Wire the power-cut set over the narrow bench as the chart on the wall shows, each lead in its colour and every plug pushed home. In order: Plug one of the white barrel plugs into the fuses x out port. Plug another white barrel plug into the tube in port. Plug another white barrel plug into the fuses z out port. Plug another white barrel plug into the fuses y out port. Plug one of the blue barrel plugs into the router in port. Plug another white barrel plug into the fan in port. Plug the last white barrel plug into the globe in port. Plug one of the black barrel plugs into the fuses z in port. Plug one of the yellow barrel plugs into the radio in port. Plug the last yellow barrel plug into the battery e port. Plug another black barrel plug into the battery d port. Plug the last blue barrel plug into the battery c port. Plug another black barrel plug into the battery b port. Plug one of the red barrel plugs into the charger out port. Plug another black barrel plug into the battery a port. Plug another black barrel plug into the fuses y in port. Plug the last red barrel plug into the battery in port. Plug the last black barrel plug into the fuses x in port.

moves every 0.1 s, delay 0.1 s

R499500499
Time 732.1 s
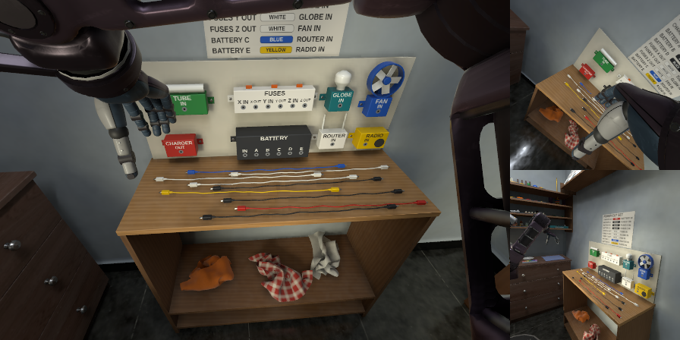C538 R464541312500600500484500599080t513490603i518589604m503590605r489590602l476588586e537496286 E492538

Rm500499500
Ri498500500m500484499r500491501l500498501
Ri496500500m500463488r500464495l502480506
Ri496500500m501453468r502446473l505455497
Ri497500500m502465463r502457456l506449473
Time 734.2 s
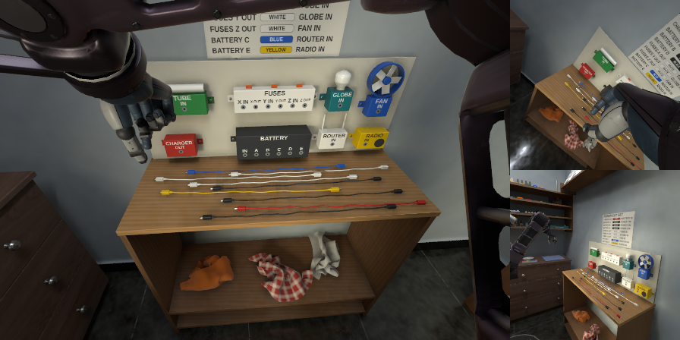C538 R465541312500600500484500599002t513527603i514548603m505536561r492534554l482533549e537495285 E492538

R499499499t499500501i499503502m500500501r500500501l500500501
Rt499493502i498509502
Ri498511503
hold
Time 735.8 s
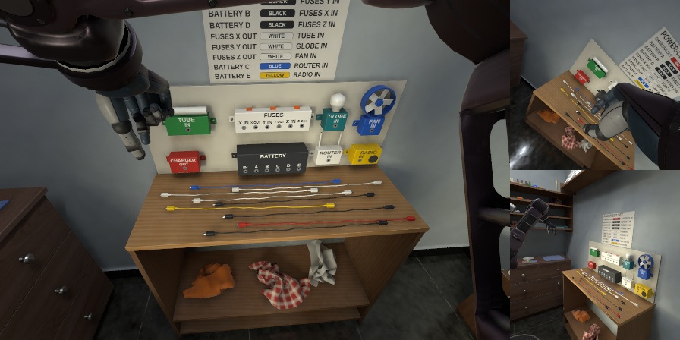C538 R465539312500600500484500599011t512522604i513556605m505536562r492534555l482533550e537496284 E492538

R499477499e500478500
R499478499e500478500
R500479500e500478500
R500479500e500478500
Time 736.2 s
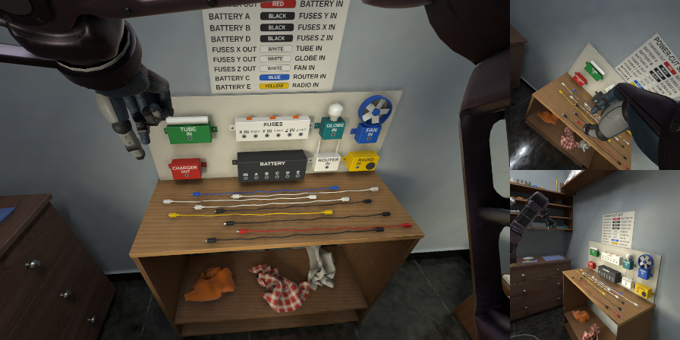C538 R465539312500600500484500599011t512522604i513556605m505536562r492534555l482533550e537496284 E492538

R499478499e500478500
R499479499e500478500
R499478499e500478500
R499478499e500478500
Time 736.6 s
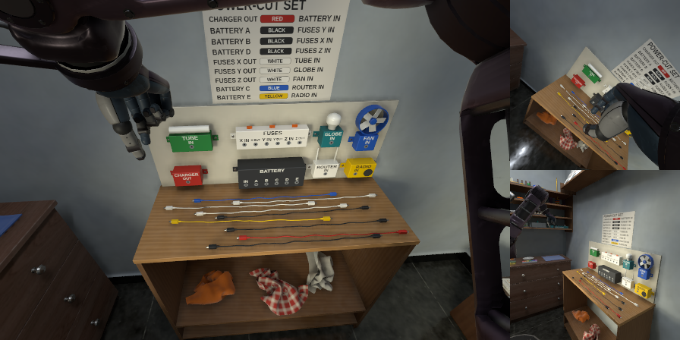C538 R465539312500600500484500599011t512522604i513556605m505536562r492534555l482533550e537495284 E492538

R499480499e500478501
R499485499e500479502
R499491499e500487501
hold
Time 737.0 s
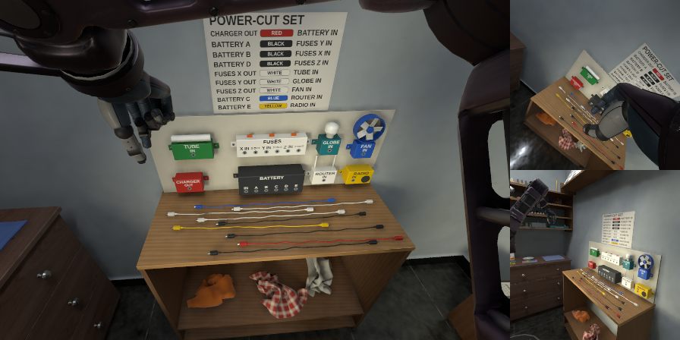C538 R465541312500600500484500599011t512522604i513556605m505536562r492534555l482533550e537495285 E492538

hold
R500499500
hold
hold
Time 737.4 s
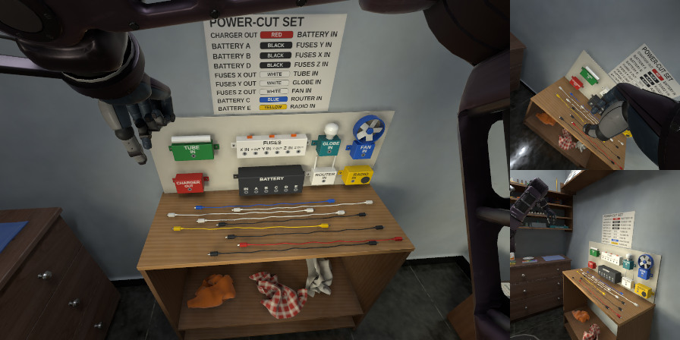C538 R465541312500600500484500599011t512522604i513556605m505536562r492534555l482533550e537495285 E492538

hold
B506498500
B517494501
B531490502
B543486503
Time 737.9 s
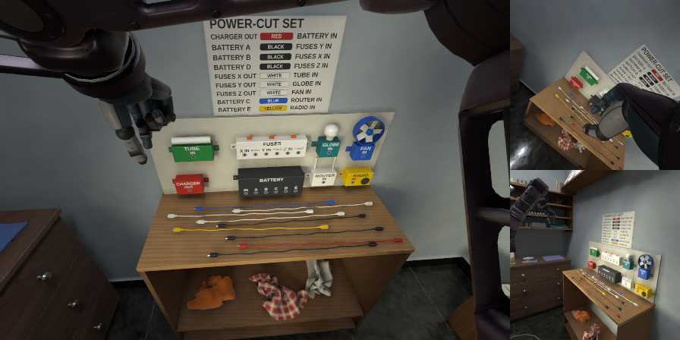C537 R465541312500600500484500599011t512522604i513556605m505536562r492534555l482533550e538495289 E492538

B552482503
B557480504
B559480504
B558481503
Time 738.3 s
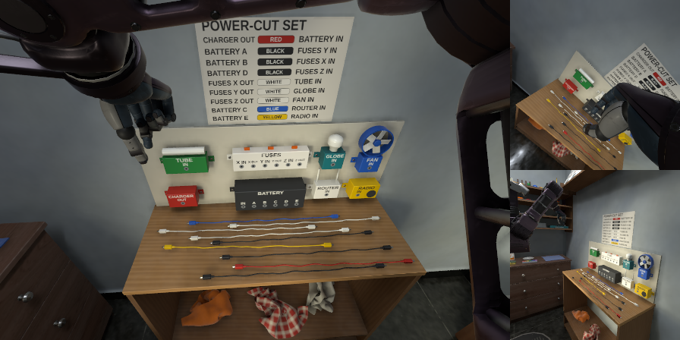C538 R465541312500600500484500599011t512522604i513556605m505536562r492534555l482533550e537495284 E492538

R498499497 B553482503
B544485503
B534489502
B521493501
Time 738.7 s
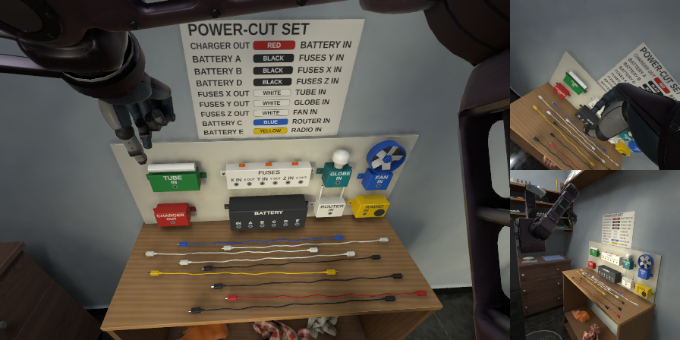C538 R465541312500600499484501599011t512522604i513556605m505536562r492534555l482533550e537495283 E492538

hold
hold
hold
hold
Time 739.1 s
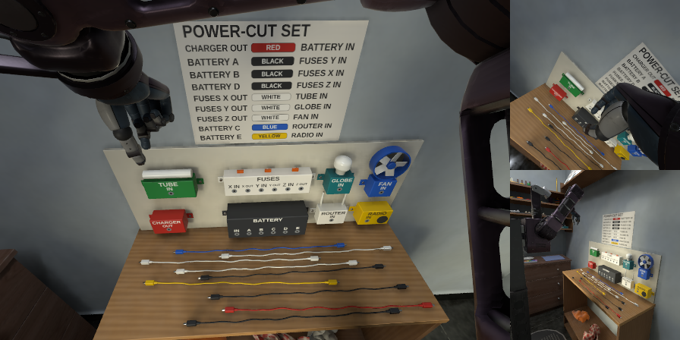C538 R465541312500600500484500599011t512522604i513556605m505536562r492534555l482533550e537495285 E492538

hold
hold
hold
hold
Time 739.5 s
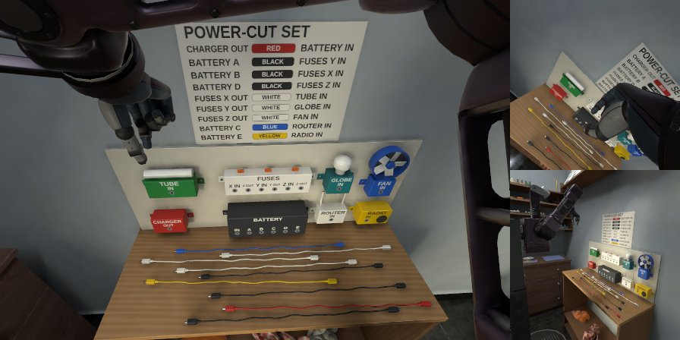C538 R465541312500600500484500599011t512522604i513556605m505536562r492534555l482533550e537495284 E492538

hold
R500501501
R502504510500501500500
R506511523501502500500e504511514
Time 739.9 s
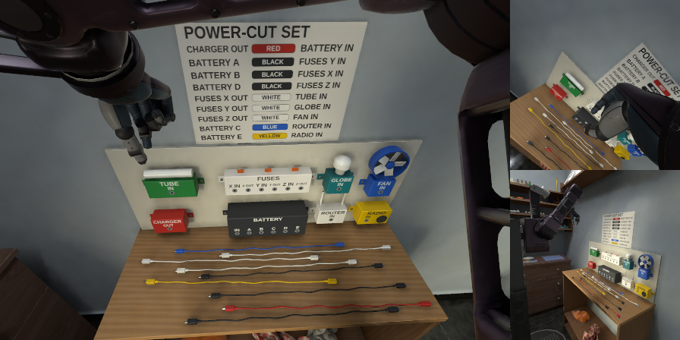C538 R465542314500600500484500599011t512522604i513556605m505536562r492534555l482533550e538495286 E492538

R511519537501504500500e507519522
R518530551502505499500e510528530
R526542561502507497500e512536534
R534556566502508495500e515545537
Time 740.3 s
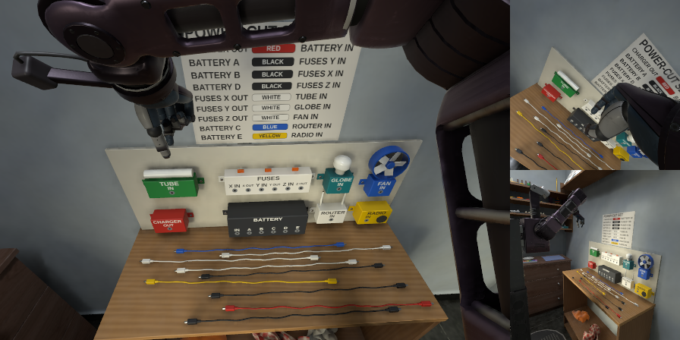C538 R472553333501600502491499600011t512522604i513556605m505536562r492534555l482533550e541506296 E492538

R544570567503508492500e518553536
R553584564503508489500e520561534
R561595555503507486500e522567529
R568604543502506484500e523569522
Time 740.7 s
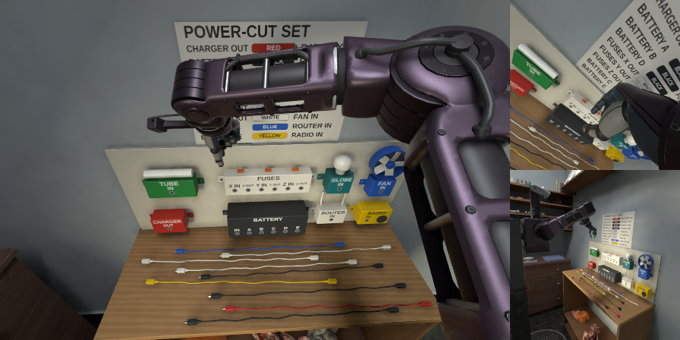C538 R488580356513599503500497600011t512522604i513556605m505536562r492534555l482533550e548529310 E492538

R573608527501504481500e525571514
R575606512500502479500e526569506
R573600498499499479500
R567590488499497480500e522558494
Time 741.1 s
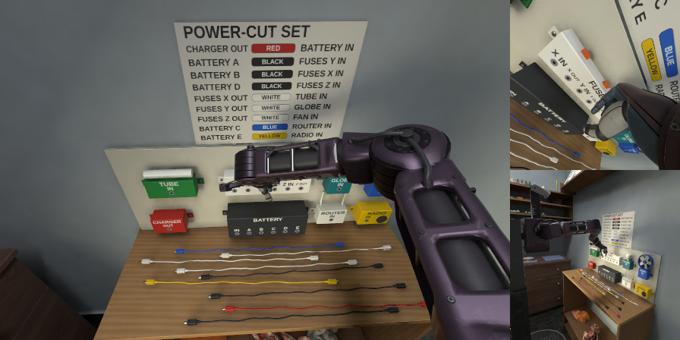C538 R521627367541591502503496600011t512522604i513556605m505536562r492534555l482533550e557556313 E492538

R561579480498496481500e521553490
R551563478497495484500e518544489
R539547479497495487500e514531489
R527532483498496491500
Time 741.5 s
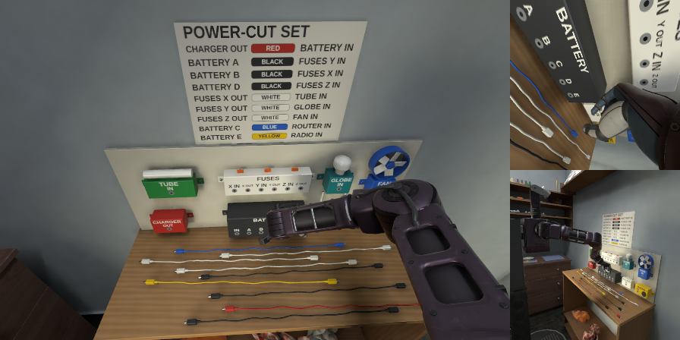C538 R542651361559581503497499600011t512522604i513556605m505536562r492534555l482533550e564574310 E492538

R515517490
R505506495500500498500
hold
hold
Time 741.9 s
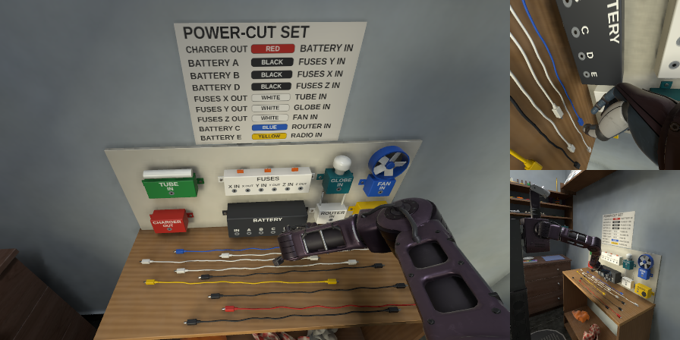C538 R548658357564576503495500600011t512522604i513556605m505536562r492534555l482533550e565577309 E492538

hold
hold
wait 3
R499510499
R499522499500499500500
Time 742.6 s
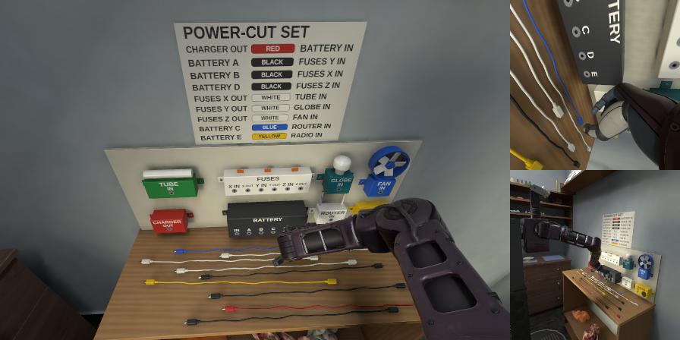C538 R548659358564577503495500600011t512522604i513556605m505536562r492534555l482533550e565578309 E492538

R499528499
R499524499
R498514499
R499505499
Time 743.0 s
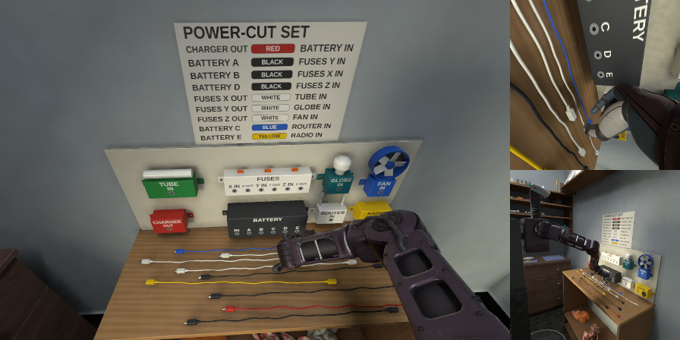C538 R548668357564576503494500600011t512522604i513556605m505536562r492534555l482533550e561585307 E492538

hold
hold
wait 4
R499509500
R499517501
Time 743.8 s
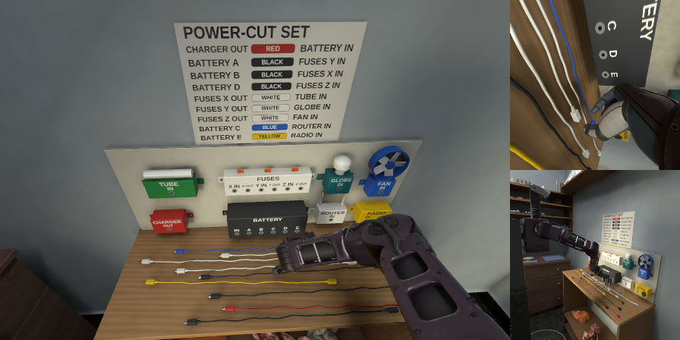C538 R548670358564577504494500600011t512522604i513556605m505536562r492534555l482533550e561586307 E492538

R498519501
R498513500501500500500t500506500i500495500
R499508499
R500504499i500495500
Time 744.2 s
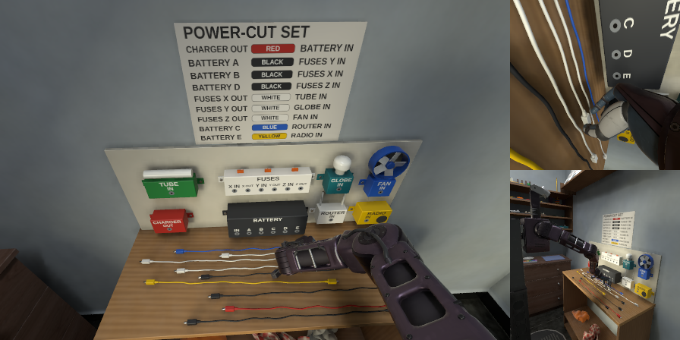C538 R548676358564576504494500600006t512526605i513553605m505536562r492534555l482533550e557591305 E492538

Rt500505500i500495500
R499500499t500504500i501495500
Rt500501500i500498500
Rt501504498i501494498l500500499
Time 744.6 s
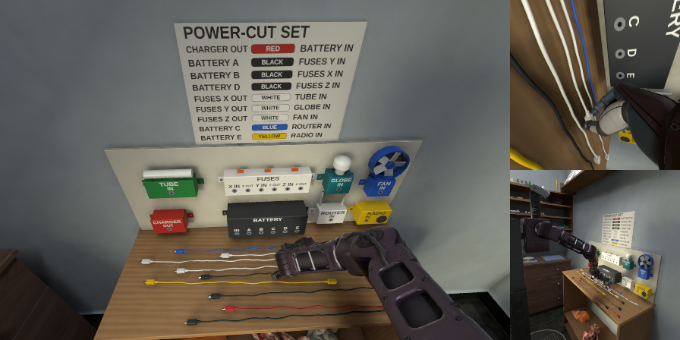C538 R548676358564577504494500600002t512529605i513551606m505536562r492534555l482533550e557591305 E492538

Rt501509496i501490496m500500498r500500498l500500498
R499493499500499500500t501512495i502488495m500500497
R499481499499498499500r500500497l501500498e509483506
R499466499497494497500m500500497l501500498e516471509
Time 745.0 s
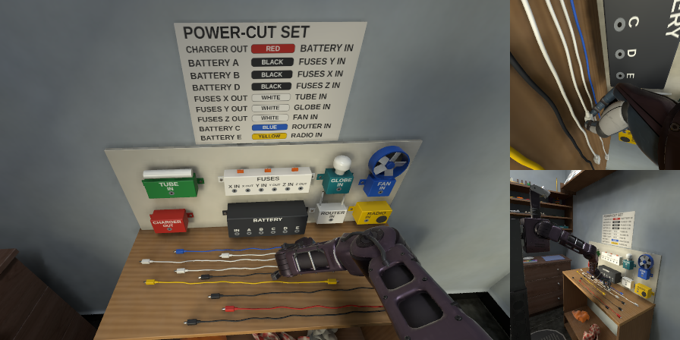C538 R547675358564577504493500600001t512529604i513549605m505537560r492534554l482533548e559589306 E492538

R498455499495487495500r500500498e520462510
R494451498493482492500m500500497r500500498l500500498
R490453497492479491500
R486458496491478490500t502512497m500500497r500500498l500500498
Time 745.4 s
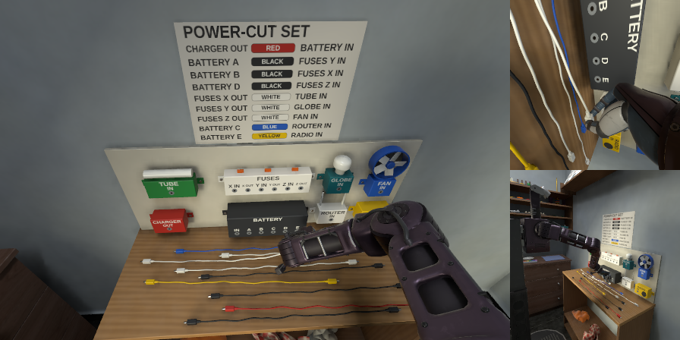C538 R546657358569572512475508597001t512529604i513549605m505537557r492534551l482533546e566573309 E492538

R482463496491478490500
R478467495491478490500m500500498r500500498l500501498e500469504
R475472494491478491500e494470505
R472475494491478491500m500501498r500501498e493476504
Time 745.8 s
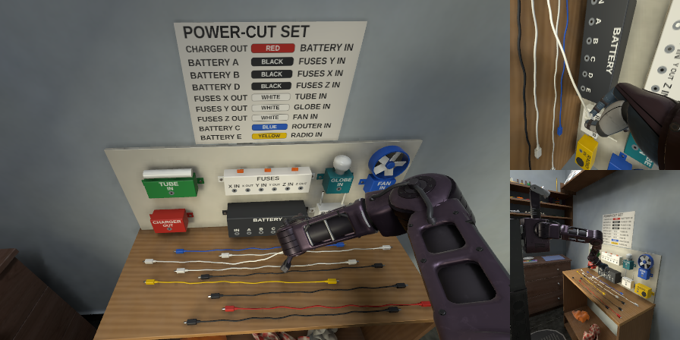C538 R537641357572564528446526580001t513530604i513549605m505537555r492534549l482534544e566561311 E492538

R471479494492479491500e496486502
R469481494492478491500e493489503
R468484494491478491500
R467484494491478491500r499501499l500501499e489490503
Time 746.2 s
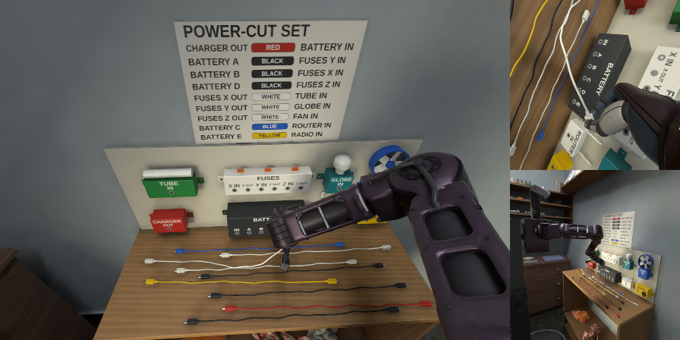C538 R526634355569559543429542557001t513530604i513549605m505538553r492535548l482534543e563555312 E492538

R467485494492478490500e488490503
R467484494492478490500e485487503
R465483495492478491500e484488503
R462484497491479491500e482492503
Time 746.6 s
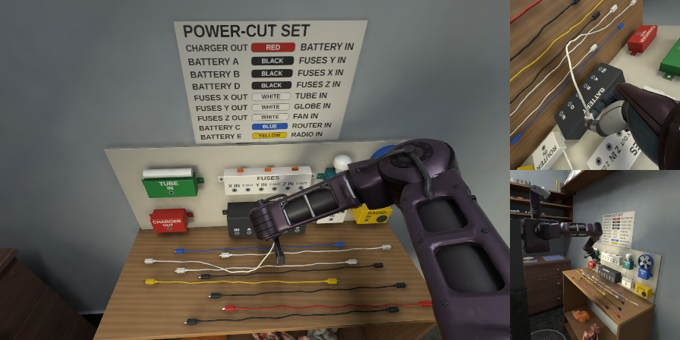C538 R512627353561555557423557528001t513530604i513549605m505538553r491535547l482535542e557550313 E492538

R459482502491479491500
R461484510492480492500
R468490520494482493500
R478496526496487495500
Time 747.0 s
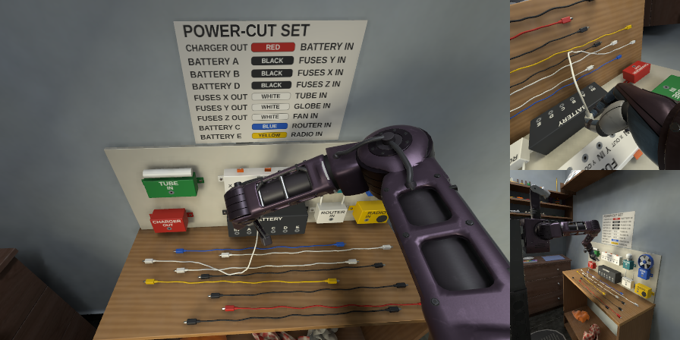C538 R497621357551555566426567500001t513530604i513549605m505538553r491535547l482535542e547547314 E492538

R489501526497493497500
R496502519499497499500
R499501509
hold
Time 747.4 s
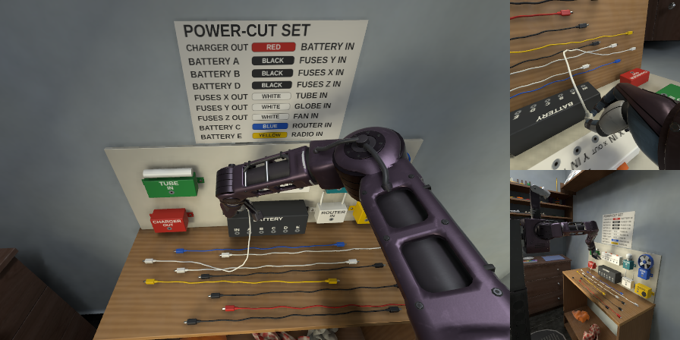C538 R494622365548556568428569494001t513530604i513549605m505538553r491535547l482535542e542549315 E492538

hold
hold
hold
R499500508
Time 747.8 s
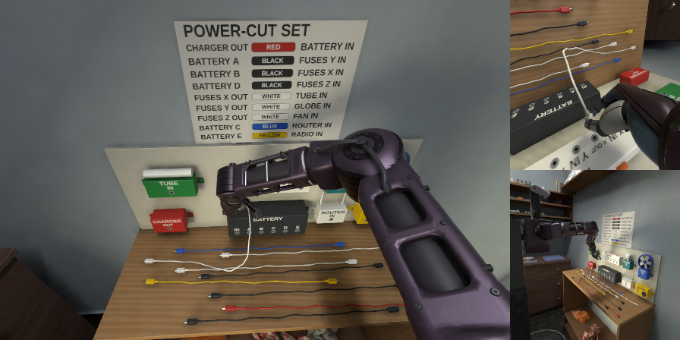C538 R494622365548556568428569494001t513530604i513549605m505538553r491535547l482535542e542549315 E492538

R499500517
R499500519500501499500e495515501
R498500516e493513501
R499500511
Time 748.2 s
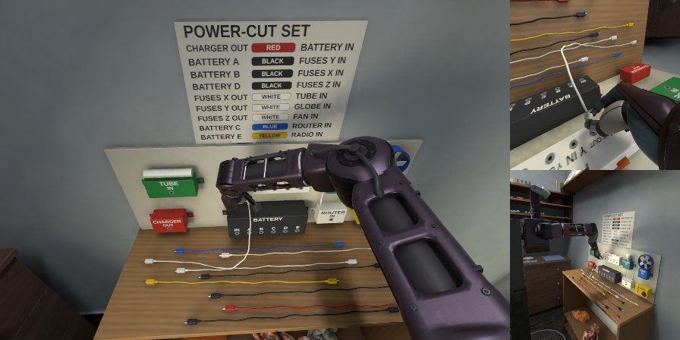C538 R494623372549556567428570494001t513530604i513549605m505538553r491535547l482535542e540555315 E492538

R499499508
R499499506
R499499506
R499499504
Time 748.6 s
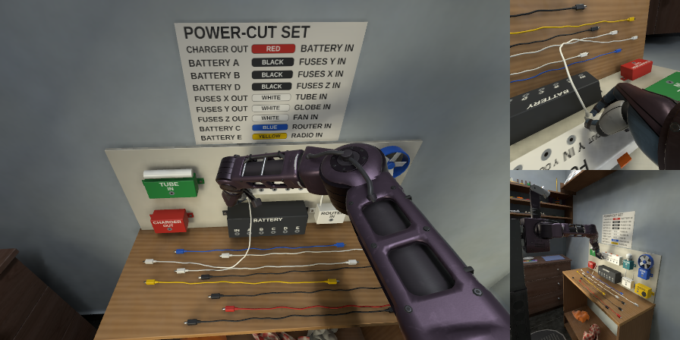C538 R494623375549555568428570494001t513530604i513549605m505538553r491535547l482535542e538556315 E492538

hold
hold
R500500501
R500500501
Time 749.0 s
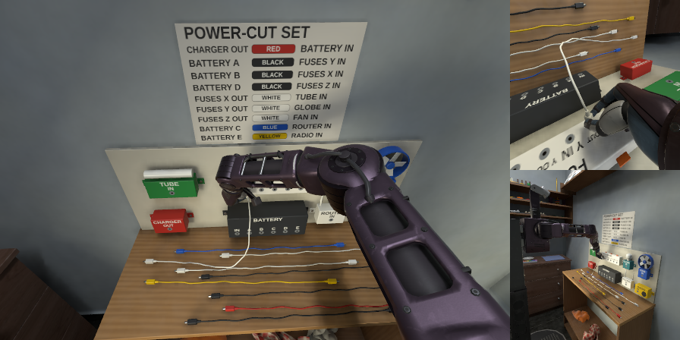C538 R493623376549555568428570494001t514530604i513549605m505538553r491535547l482535542e538556315 E492538

hold
hold
R500499501500500500500t500520492i503481492m500500501r500500501l500500501
R500499502499499500500t502530484i506471484
R501499503498498500500t503532482i505469482r500501500
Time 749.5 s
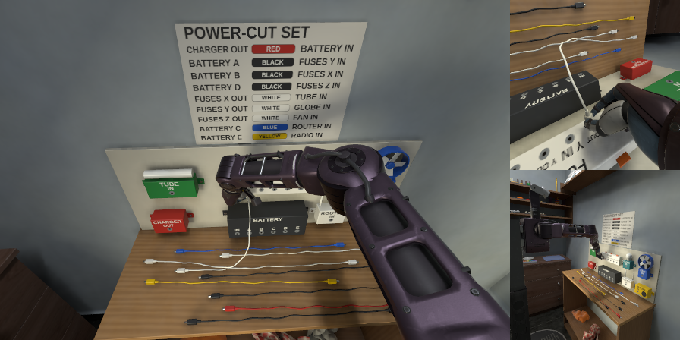C538 R493623376548556568428570494000t514530604i517549605m505538554r491535547l481535543e538556315 E492538

R500499504497497500500t503532482i503469481m500500499
R500499506497496500500
R501499508497496500500t503530483l500500499
R502499509498497500500
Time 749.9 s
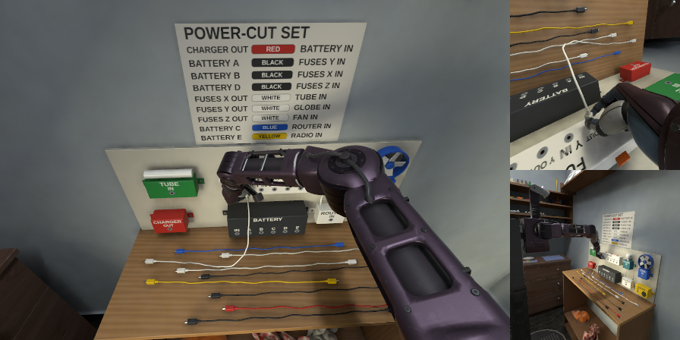C538 R493623377545559567429569488000t514532604i514549605m505538553r491536547l481535543e538557316 E492538

R502499510499499499500
R502499509
R502498509
hold
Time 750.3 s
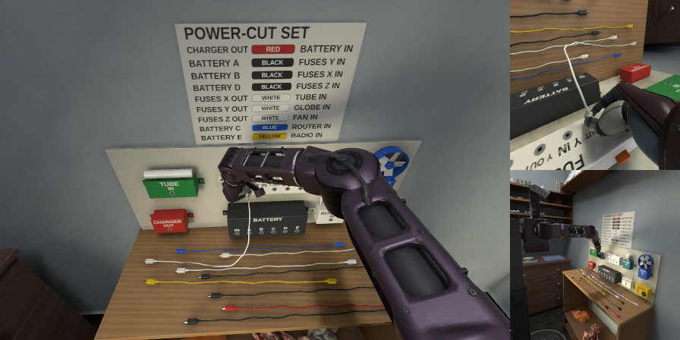C538 R493622379545560567429569485000t515532603i514550605m505538553r491536547l481535542e537558316 E492538

R502499509
Rt500529484
hold
hold
R501500504503502500500t498524488i506470484
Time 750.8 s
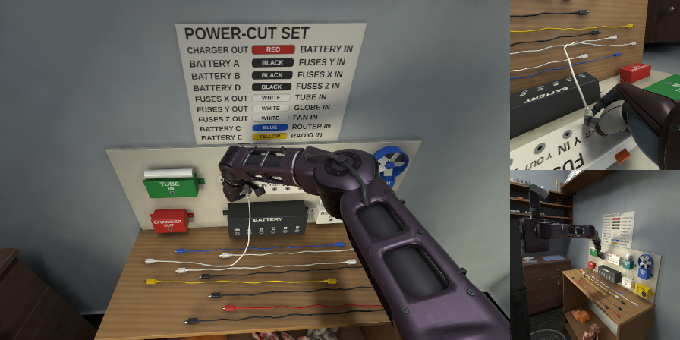C538 R493622379545560567429569485000t516533603i514550605m505538553r491536547l481535542e537558316 E492538

R500502500505504500500t497521490i505473487
R499502498505505500500t496519491i504475488
R499502496505504501500t497519492i504477489
Rt498518492i504478490
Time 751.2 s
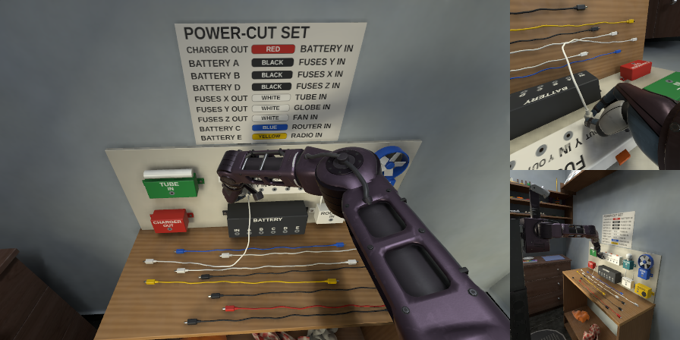C538 R493623377548556568428569493000t513531604i514549605m505538553r491536547l481535542e537557315 E492538

R499501498501501500500t499518493i503480491
R499500498t500518493
Rt500517493
Ri503481492
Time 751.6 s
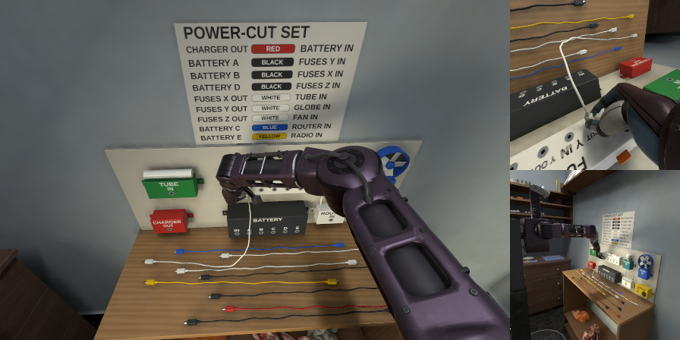C538 R493623377548555568428569494001t512530604i513549605m505538553r491536547l481535542e538557315 E492538

Rt500509497i502490497
Rt500500501i499500500
R499500498t500498500i497502499
Rt500496500i499504500
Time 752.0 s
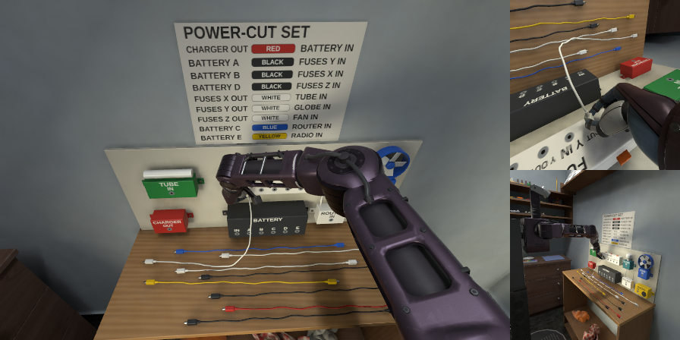C538 R493623377548556568428569494003t512529605i514550606m505538553r491536547l481535542e538557315 E492538

R497497494t500494499i499506499m500500502r500500501l500500501
R493492486500501500500t500493500i499506500m500497504r500500503l501498504
R492487475499504503500t500496500i499503500m500500504r500499503l501499503e506485500
R494487464498510509500t501499500m500500503r500498506l501499505e516482499
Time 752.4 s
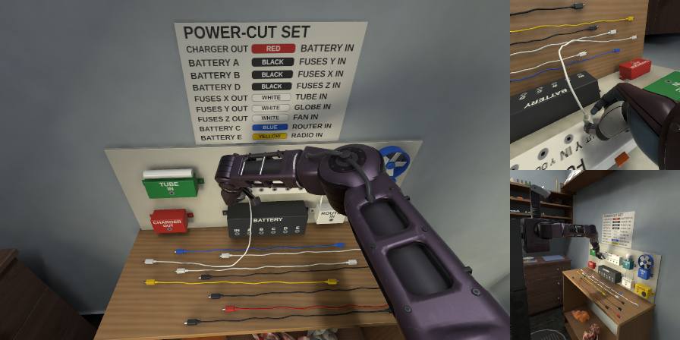C538 R492621373549556567428569495011t512522604i513556605m506536556r491536549l482534545e539553315 E492538

R500490458496515513500m500502504e523486499
R504493458495519515500r500500503l500499503e527491498
R507496461495519515500r500500502e528494497
R507498463495518515500m500500502l500500501e526498497
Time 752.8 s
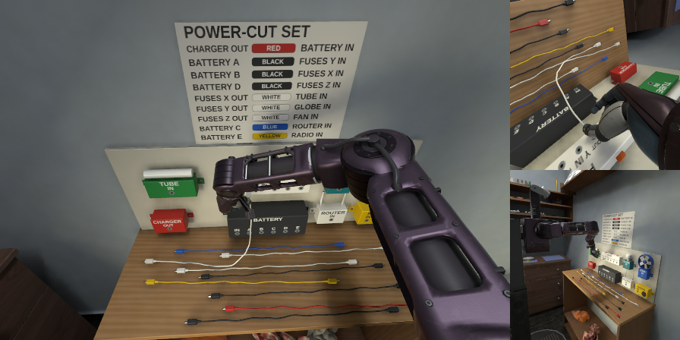C538 R493618357550568554417555507012t513522604i512557605m506538560r491535554l482533549e549549315 E492538

R507498466496515513500e525497496
R505498472497511509500e517500497
R504499480498506505500m500500501
hold
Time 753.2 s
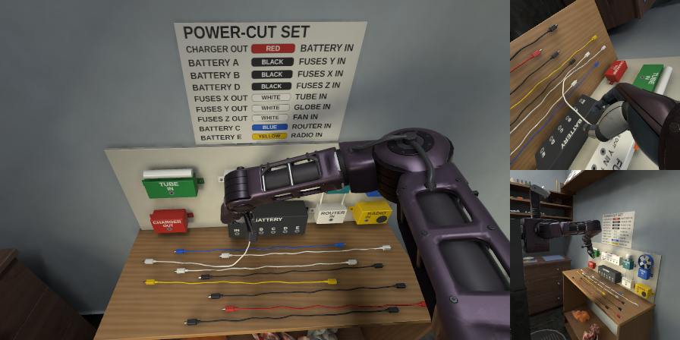C538 R496618345547578541412543521012t513522604i512556605m506537561r492534555l482533550e557548313 E492538

Rm500499501
hold
hold
hold
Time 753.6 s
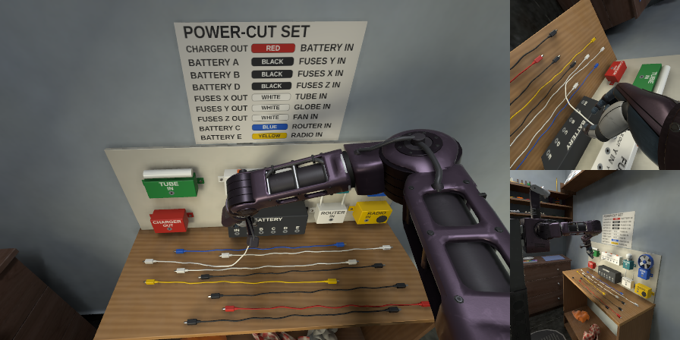C538 R496618343547579540412542521011t513522604i512556605m506536562r492534555l482533550e557548313 E492538

R499499498 B501506497
B503517491
B505530484
B507541478
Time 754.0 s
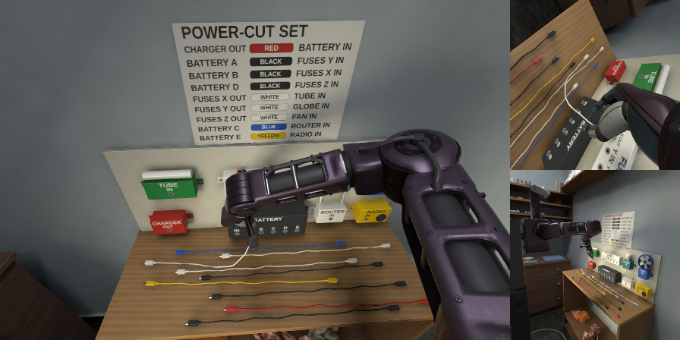C538 R495618343547579540412542521011t513522604i512556605m506536562r492534555l482533550e555548313 E492538

B510550473
B512557469
B512562467
B513566465
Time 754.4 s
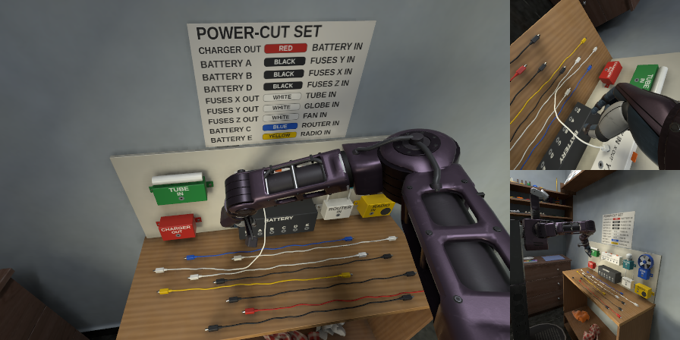C538 R496618343547579540412542521011t513522604i512556605m506536562r492534555l482533550e559548314 E492538

B513566464
B513564465
B511558469
B510551473
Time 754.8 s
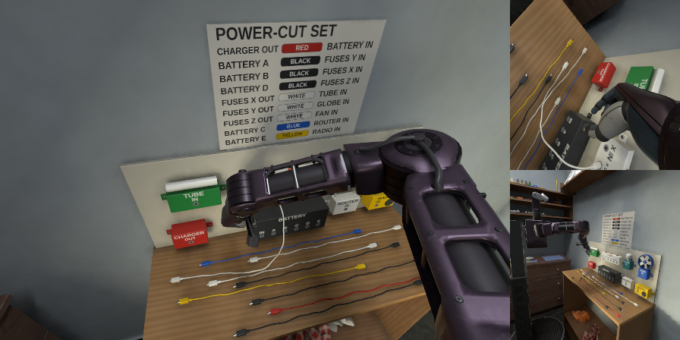C538 R496618343547579540412542521011t513522604i512556605m506536562r492534555l482533550e558548313 E492538

B508542477
B506531483
B503518490
hold
